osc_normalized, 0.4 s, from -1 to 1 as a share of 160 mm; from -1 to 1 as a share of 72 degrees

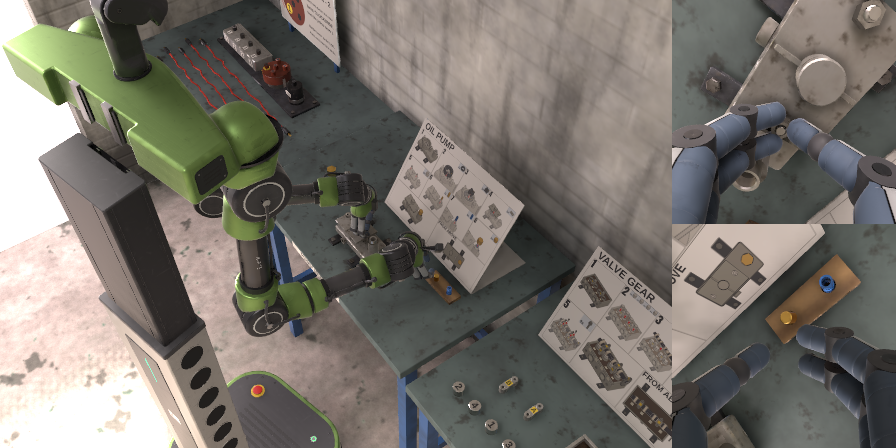R 508 -303 958, 45 -9 -89, -72 -63 -30, 19, tips 0 -19 146, 12 17 147, -12 17 147. L 515 -75 927, -2 0 -100, 97 25 -2, 1, tips 0 11 145, 12 -8 146, -12 -8 145. Base. Camera -474 -1051 2517, 45 49 -75, 68 -73 -8

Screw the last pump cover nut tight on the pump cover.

[0.000, 0.000, 0.000, 0.000, 0.000, 0.000, 0.70, 0.000, 0.000, 0.000, 0.000, 0.000, 0.000, 0.000, 0.000, 0.000, 0.003, -0.006, 0.000, 0.001, -0.004, -0.372, 1.00, 0.000, 0.000, 0.000, 0.000, 0.000, 0.000, 0.000, 0.000, 0.000, 0.000, 0.000, 0.000]
